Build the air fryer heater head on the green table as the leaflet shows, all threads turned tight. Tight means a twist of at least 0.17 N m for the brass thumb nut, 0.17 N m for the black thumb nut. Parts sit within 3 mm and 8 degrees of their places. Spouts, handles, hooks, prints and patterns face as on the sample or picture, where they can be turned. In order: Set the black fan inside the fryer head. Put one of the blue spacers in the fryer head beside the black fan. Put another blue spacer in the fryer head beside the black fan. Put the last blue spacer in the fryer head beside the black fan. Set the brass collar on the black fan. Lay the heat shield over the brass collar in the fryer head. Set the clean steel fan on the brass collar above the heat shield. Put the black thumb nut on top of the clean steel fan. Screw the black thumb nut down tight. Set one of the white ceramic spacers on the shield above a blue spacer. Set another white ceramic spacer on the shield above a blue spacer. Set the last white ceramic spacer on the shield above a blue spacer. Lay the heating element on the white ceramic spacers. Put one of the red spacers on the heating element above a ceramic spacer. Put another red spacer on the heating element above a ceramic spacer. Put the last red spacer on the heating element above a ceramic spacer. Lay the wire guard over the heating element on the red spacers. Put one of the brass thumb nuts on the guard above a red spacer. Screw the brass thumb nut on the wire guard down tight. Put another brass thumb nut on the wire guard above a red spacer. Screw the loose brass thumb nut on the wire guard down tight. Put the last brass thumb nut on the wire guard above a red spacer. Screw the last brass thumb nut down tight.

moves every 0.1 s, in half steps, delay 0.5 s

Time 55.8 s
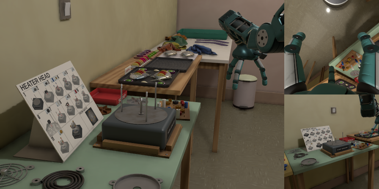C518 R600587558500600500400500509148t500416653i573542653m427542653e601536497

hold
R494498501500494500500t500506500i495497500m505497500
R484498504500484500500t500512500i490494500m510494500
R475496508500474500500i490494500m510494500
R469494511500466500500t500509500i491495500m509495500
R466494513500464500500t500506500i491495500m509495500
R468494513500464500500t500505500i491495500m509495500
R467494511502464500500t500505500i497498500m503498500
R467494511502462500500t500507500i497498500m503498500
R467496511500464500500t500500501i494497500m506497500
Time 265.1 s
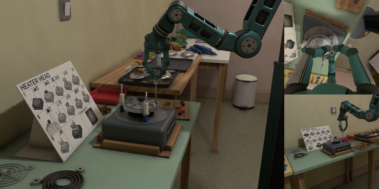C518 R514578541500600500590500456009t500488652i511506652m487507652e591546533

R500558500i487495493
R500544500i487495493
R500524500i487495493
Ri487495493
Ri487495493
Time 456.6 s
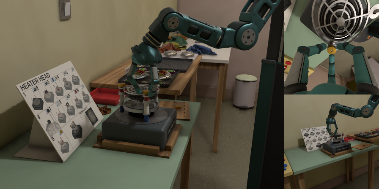C518 R505583510500600500600500502033t500475652i521512652m479512652e585539528

R500500500500506500500m504498500
R500500500500506498500t500504500i497498500m504498500
R500500500500508500500t500504500i497498500m504498500
R500500500500516500500i497498501m499500500
R500502500500552500500t500499500i499500500
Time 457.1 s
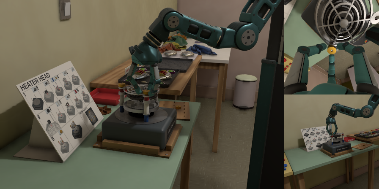C518 R505582510500600500600500507032t500476652i521512652m479512652e585539528

R502502500500590498500t500503498i496498498m506497497
R500502500500610500500t500507497i492496496m511494496
R500500498502614500500t500511495i489494494m514492493
R500500498502616500500t500510496m513493494
R500500500500616500500
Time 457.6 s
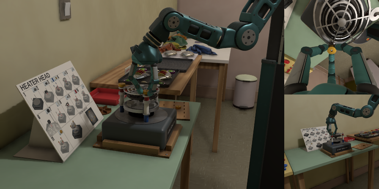C518 R505582510500600500600500499023t500481653i517510652m483510653e585539528

R500498500500614500500
R500498500502612500500i491494495
R500498500502606500500
R500500500500596500500
R500498500500572500500
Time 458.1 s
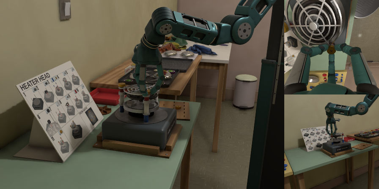C518 R505583510501600500558499419020t500481652i516509651m484509652e577531520

R502498502500536498500
Rt500508497i493494496m509494496
Rt500506497i494495497m508494496
Ri494495497m508494496
Ri494495497m508494496
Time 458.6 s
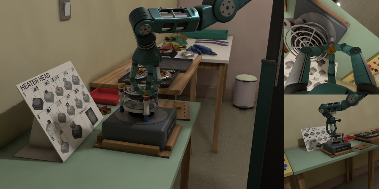C518 R505583510500600500465500406020t500481652i516509651m484509652e560513515

Rt500505498i495496497m506495497
R502498500500498500500t500502499i498499499m502498499
R502498500500494500500t500499500i501500500m499500500
R502500500500484500500t500499500i501501500m499501500
R502500500500470500500t500498500i502501500m499501500
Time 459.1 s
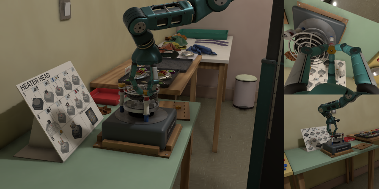C518 R505583510500600500451500413021t500481652i516509652m484509652e556507515

R500500500500438500500t500497500i502501500m498501500
R500500500498408502500t500497500i503502500m497502500
R502500500500392502500i502501500
R502500500500388500500t500499500i502501500
R500500500500388500500t500499500
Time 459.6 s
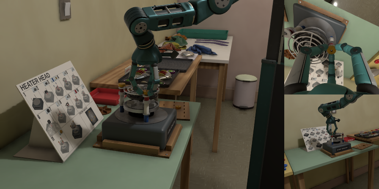C518 R505583510501600500458500409024t500480652i517510652m482510653e558509515

R500500502500388500500t500499500
R502500502500388502500i501501500
R500500502500388502500
R500500502500390500500
R500498502500398500500
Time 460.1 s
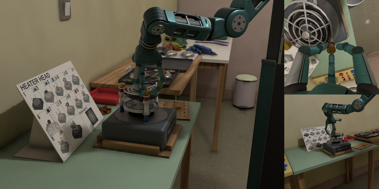C518 R505583510501600499542499409031t500476652i520512652m479512653e572527518

R500500502500434502500
hold
hold
R500500500
Rt500502501i498499501m503498500
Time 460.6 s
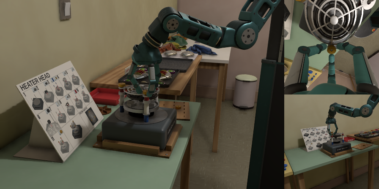C518 R505583510501600500599499487033t500476652i522512652m479512653e584538526

Rt500504501i497498501m505497500
R500500500500504498500t500504500i496498500
R500500500500506498500t500506500i495497500m505497500
R500500500500506500500t500506500i495497500m505497500
R500500500500508500500t500501500i495497500m501499500
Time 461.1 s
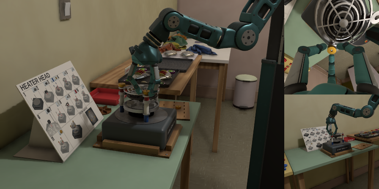C518 R505583510500600500600500507033t500476652i522512652m479512653e585539528

R502500500500516500500t500503498i497498498m505497497
R502502500500552500500t500507497i492496496m509495495
R502502500500592500500t500510496i491495495m511493494
R500500500500612500500t500510496i491495495
R500500498502616500500i490494495m512493494
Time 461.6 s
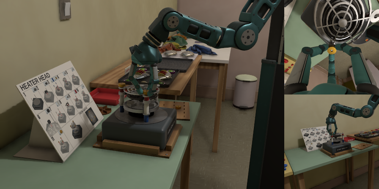C518 R505582510500600500600500503022t500481654i517510653m483510654e585539528

R500500498502616500500t500511495i489494494m513492493
R500500498500614500500i488493494m514492493
R500500498500614500500
R500498498500614500500
R500498498500604498500
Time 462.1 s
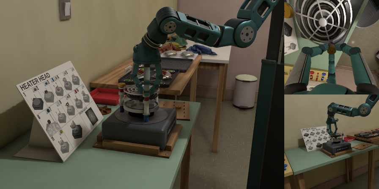C518 R505583510500600499580499440020t500481653i516509652m484509653e582536524

R498500498500592498500
R500498500500574500500
R500498500500540500500
Rt500508497i492495496m510494496
hold
